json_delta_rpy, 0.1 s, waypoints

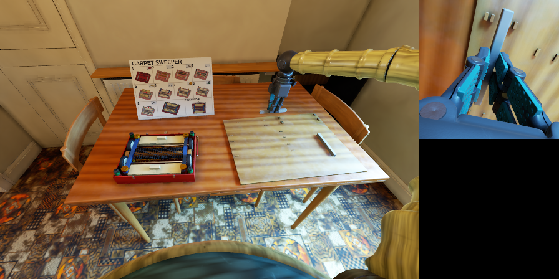R 817 -442 865, 1 0 -100, -100 5 -1, 11. Base. Head -8 44. Camera 131 -13 1375, 71 -10 -70, -15 -99 0

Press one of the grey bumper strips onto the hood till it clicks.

{"arm": {"position": {"x": 0.2, "y": 28.0, "z": -1.8}, "rotation": {"roll": 0.1, "pitch": -0.4, "yaw": 1.0}, "grip": 0.00}, "base": {"forward": -0.1, "left": 0.1, "turn_left": 0.0}, "head": {"pan": -0.2, "tilt": 0.0}}
